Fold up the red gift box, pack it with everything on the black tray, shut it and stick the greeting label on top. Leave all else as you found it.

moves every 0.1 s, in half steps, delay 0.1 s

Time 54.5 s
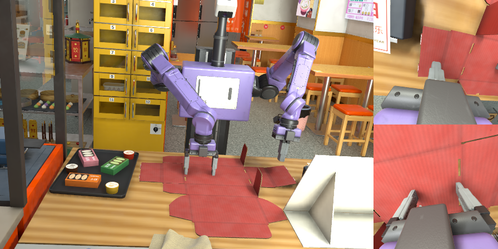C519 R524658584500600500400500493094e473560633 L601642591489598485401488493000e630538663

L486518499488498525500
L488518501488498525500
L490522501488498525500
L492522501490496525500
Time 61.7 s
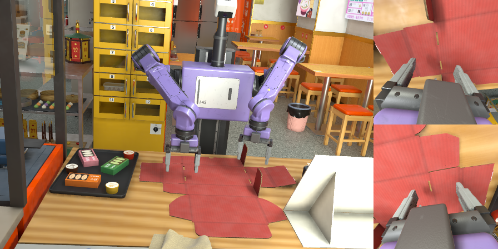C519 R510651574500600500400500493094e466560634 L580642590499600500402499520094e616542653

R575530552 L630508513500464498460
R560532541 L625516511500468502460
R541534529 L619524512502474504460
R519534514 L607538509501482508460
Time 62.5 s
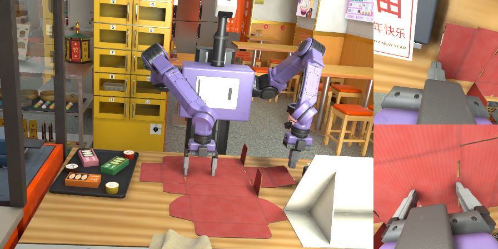C519 R524658583500600500400500493094e473559633 L616650594493600500401493492000e636545659

hold
hold
hold
hold
L498516496500502502500
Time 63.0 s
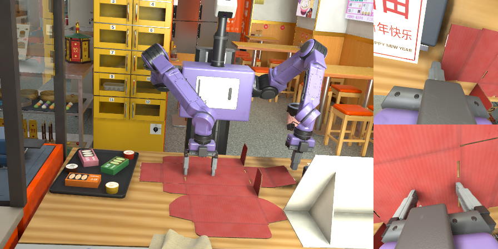C519 R524658583500600500400500493094e473560633 L616650594493600499401493492000e636545659

L497530494501502506500
L496542494501502508500
L496540494501500508500
L492526495501500510500
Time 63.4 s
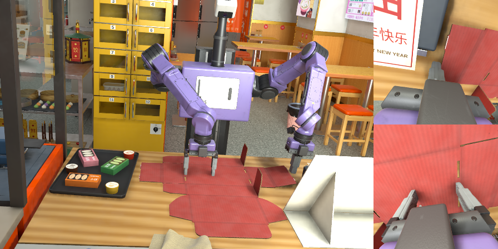C519 R524658583500600500400500493094e473559633 L615656594489599500401489493000e638548657

L488506495499500514500
L484486495e523506512
L484472495
L480462496500500496500
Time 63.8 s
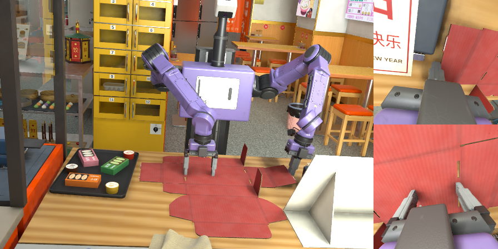C519 R524658583500600500400500493094e473559633 L614655594483599499402483493000e641550658

L474458496501500490500
L467458495501500486500
L461460495503500484500
L459466495503500486500
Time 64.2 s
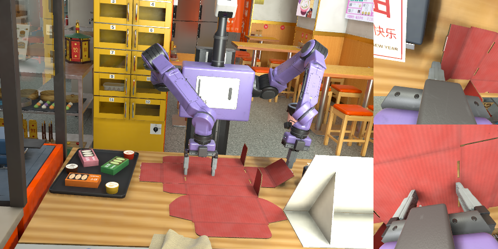C519 R524658583500600500400500493094e473559633 L610647593491600499401491493000e634544659

L455472496501500492500
L456484500501500506500
L456496506500500520500
L459510514499500532500
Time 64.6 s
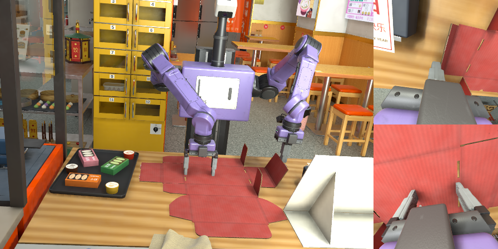C519 R524658583500600500400500493094e473559633 L603642593491600499401491493000e631542659

L463522517497500540500
L472532520499500538500
L479532514499500534500
L485524511500500528500
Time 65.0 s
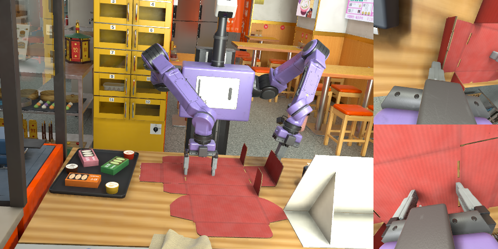C519 R524658584500600500400500492094e473560633 L598646596470595497405470493000e642547661

L487524511500500528500
L489530513499500532500
L491540513499502536500
L495542508499502536500
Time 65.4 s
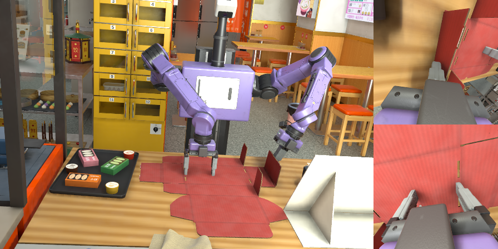C519 R524658584500600500400500492094e473560633 L596650599453588497412453494000e652555663

L496536504498500528500e553570510
L492512501499500516500
L484486497500500504500
L474464496501502492500
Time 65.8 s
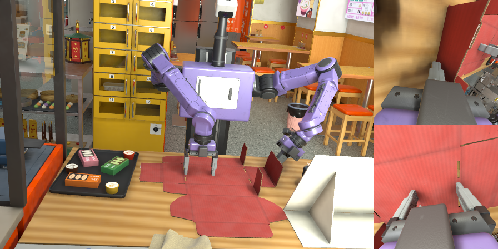C519 R524658584500600500400500492094e473560633 L596653599443582496418443494000e658563665

L466452497503500484500
L455448496502500478500
L447448494504500474500
L435454493504502474500
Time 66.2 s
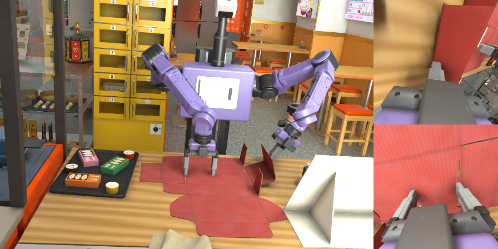C519 R524658584500600500400500492094e473560633 L590644599452588496412452493000e650553664

L431462494502502476500
L447478494500500482500
L470490497501500490500
hold
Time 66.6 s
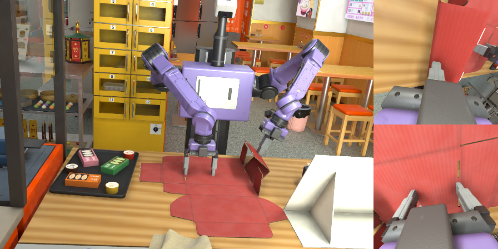C519 R524658584500600500400500492094e473560633 L581638598463593497407463493000e638544661

hold
hold
L494504499
L470502497501502492500
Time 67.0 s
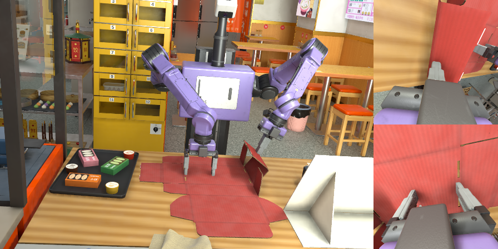C519 R524658584500600500400500492094e473560633 L580638598463593497407463493000e637544661

L443500495503502484500
L423506492502502478500
L425506492502500476500
L461478489504500476500
